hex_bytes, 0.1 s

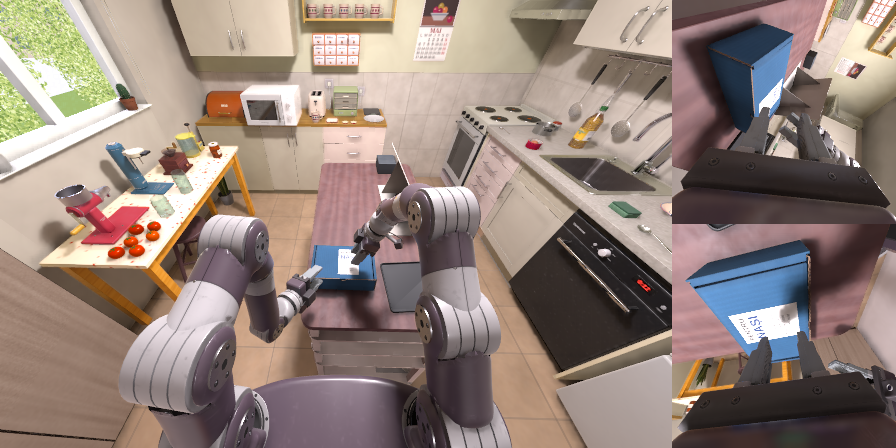R 69 618 489, -38 93 3, -5 1 -100, 37. L -61 617 409, 47 31 83, 1 -94 34, 40. Base. Camera 1643, 0 69 73, 100 0 0

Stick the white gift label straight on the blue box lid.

8577D77688008008007757FB800806800800800935800800800
